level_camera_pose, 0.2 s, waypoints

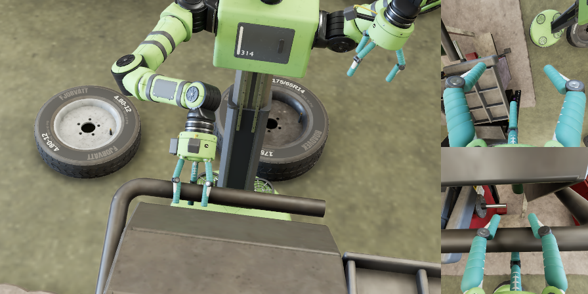R 28 1183 769, -7 53 -84, -89 -42 -19, 57. L 409 1017 1034, -24 97 -8, -15 5 99, 102. Camera 2590, 6 79 61, 100 -8 0
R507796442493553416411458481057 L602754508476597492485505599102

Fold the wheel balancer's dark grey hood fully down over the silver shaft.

R507815446493560421411460478047 L602754508477597492485505599102
